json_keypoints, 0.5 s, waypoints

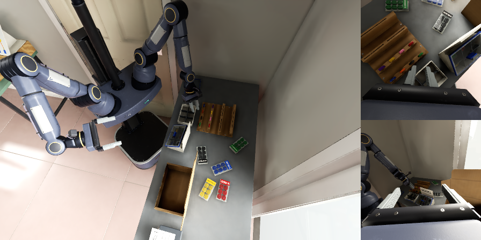R 385 -220 393, 39 91 -16, 90 -41 -12, 110. L 439 233 121, 42 -13 -90, -26 -97 2, 24. Base. Camera 869 -263 1131, -38 32 -87, 70 71 -4
{"right": {"points": [337.8, -328.5, 412.8, 326.3, -193.0, 401.0, 443.7, -246.7, 385.9]}, "left": {"points": [388.4, 248.9, 228.7, 432.8, 212.2, 121.2, 444.2, 254.5, 120.4]}, "base": [0.0, 0.0, 0.000]}

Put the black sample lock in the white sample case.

{"right": {"points": [337.8, -328.8, 412.7, 326.3, -193.3, 400.9, 443.8, -247.1, 385.9]}, "left": {"points": [412.8, 290.8, 216.8, 448.4, 233.9, 115.0, 474.0, 269.5, 113.4]}, "base": [-0.1, -0.1, 0.000]}
